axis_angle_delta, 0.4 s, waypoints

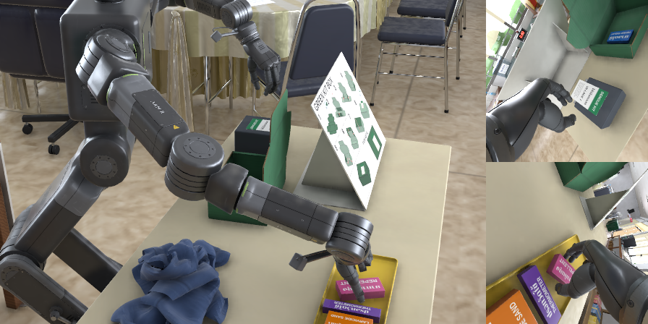R 517 -461 23, 34 3 -94, -9 100 0, 56, tips 15 12 125, 24 83 125, 6 82 125, -10 40 66, -21 39 59. L 371 264 173, 5 15 -99, -70 71 7, 26, tips 15 -27 124, 24 -67 125, 6 -67 125, -10 -40 66, -21 -40 60. Base. Camera 256 -1557 869, 3 89 -46, 100 -3 0

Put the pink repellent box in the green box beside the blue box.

right position: 0.0 0.0 -0.2; rotation: 0.41 -0.31 -0.86 0.1; gripper: 4.8; thumb: 0.0 0.6 0.0; index: 0.0 -0.6 0.0; middle: 0.0 -0.5 0.0; ring: 0.0 0.0 0.0; little: 0.0 0.0 -0.1
left position: 0.0 0.0 0.0; gripper: 2.6; thumb: 0.0 0.0 0.0; index: 0.0 0.0 0.0; middle: 0.0 0.0 -0.1; ring: 0.0 0.0 0.0; little: 0.0 0.0 0.0
base: 0.0 0.0 0.0
